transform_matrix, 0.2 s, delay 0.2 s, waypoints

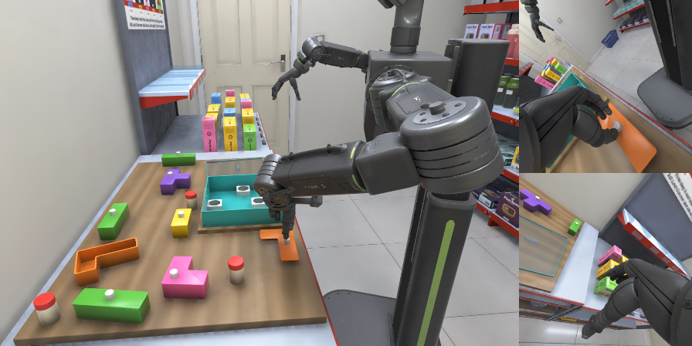R 418 -336 242, 0 0 -100, 100 0 0, 81, tips 13 -10 103, 18 89 104, 3 90 105, -11 90 102, -24 88 86. L 278 308 62, 0 0 -100, -9 100 0, 24, tips 13 -21 104, 19 -58 106, 5 -58 106, -8 -34 55, -18 -33 50. Base. Camera 151 944 490, 26 -88 -40, -96 -28 -2
right matrix: 0.000 1.000 -0.002 0.418 1.000 0.000 -0.001 -0.336 -0.001 -0.002 -1.000 0.242; gripper: 0.081; thumb: 0.013 -0.010 0.103; index: 0.018 0.089 0.104; middle: 0.003 0.090 0.105; ring: -0.011 0.090 0.102; little: -0.024 0.088 0.086
left matrix: -0.996 -0.091 0.001 0.278 -0.091 0.996 -0.001 0.308 -0.001 -0.001 -1.000 0.062; gripper: 0.024; thumb: 0.013 -0.021 0.104; index: 0.019 -0.058 0.106; middle: 0.005 -0.058 0.106; ring: -0.008 -0.034 0.055; little: -0.018 -0.033 0.050
base: 0.000 0.000 0.000

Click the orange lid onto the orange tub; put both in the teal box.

right matrix: 0.001 1.000 -0.001 0.418 1.000 -0.001 -0.001 -0.336 -0.001 -0.001 -1.000 0.241
left matrix: -0.996 -0.095 -0.002 0.277 -0.095 0.996 0.000 0.310 0.002 0.000 -1.000 0.051; gripper: 0.025; thumb: 0.012 -0.021 0.104; middle: 0.005 -0.058 0.105; little: -0.018 -0.033 0.048
